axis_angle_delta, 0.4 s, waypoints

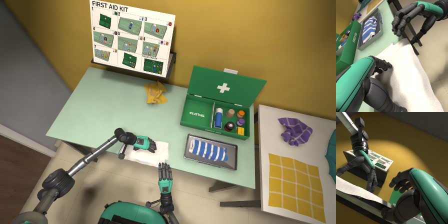R 458 -115 13, 93 34 -18, 17 6 98, 50, tips 15 14 124, 21 79 125, 4 79 125, -13 80 122, -27 82 109. L 532 7 13, 2 -2 -100, -16 99 -2, 96, tips 16 8 123, 21 -104 125, 4 -107 125, -13 -106 121, -28 -103 103. Base. Camera 271 -148 1019, 48 7 -87, 23 -97 5

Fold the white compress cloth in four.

right position: 0.2 0.0 -0.1; rotation: 0.70 -0.10 0.71 0.3; gripper: 5.0; thumb: 0.0 0.0 0.0; index: 0.0 0.0 0.0; middle: 0.0 0.0 0.0; ring: 0.0 0.0 0.0; little: 0.0 0.0 0.0
left position: 0.0 0.0 -0.3; rotation: 0.76 0.65 -0.07 0.3; thumb: 0.0 -0.1 0.0; index: 0.0 -0.2 0.0; middle: 0.0 0.2 0.0; ring: 0.0 0.0 0.0; little: 0.0 -0.1 -0.1
base: 0.0 0.0 0.0
